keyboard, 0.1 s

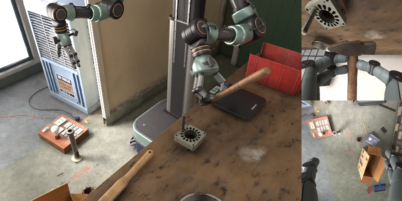R -411 666 1158, 0 100 0, 74 0 -67, 126, tips 0 -75 146, 12 74 147, -12 74 147. L 200 546 685, 24 67 -70, 91 10 40, 11, tips 0 16 129, 12 -13 130, -12 -12 130. Camera 1562, -1 62 78, 100 1 0

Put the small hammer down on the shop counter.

L> d6 f9 w2 i4 q2 j1 x11
